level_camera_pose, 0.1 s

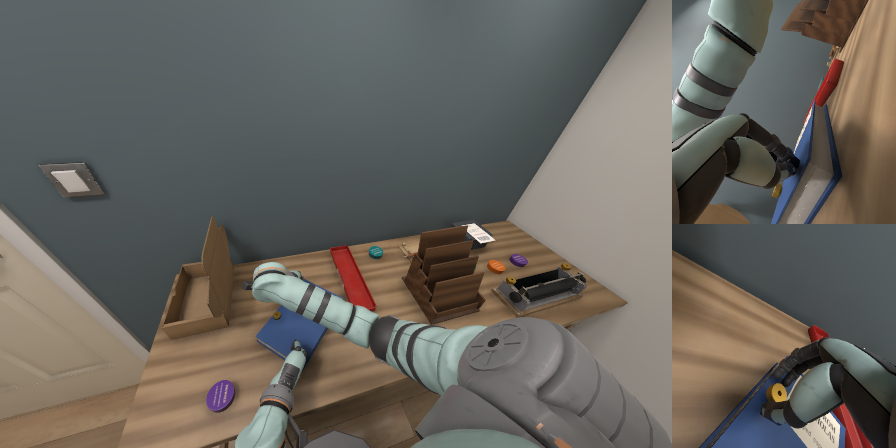R -103 596 419, 1 100 1, 35 -1 94, 28, tips 12 19 105, 21 59 106, 5 60 105. L -71 604 252, -14 72 68, -40 59 -70, 0, tips 11 -39 103, 18 -42 105, 3 -42 106. Base. Camera 645, 3 61 79, 100 -5 0
R474649355501600501535499594028t500500500i500500500m500500500 L482651313486572568460559430000t500500500i500500500m500500500 B500500500

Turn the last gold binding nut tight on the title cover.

R474650355501600500492501600029i499501500 L482652313486572568460559429000t502498500i499506498m501505497
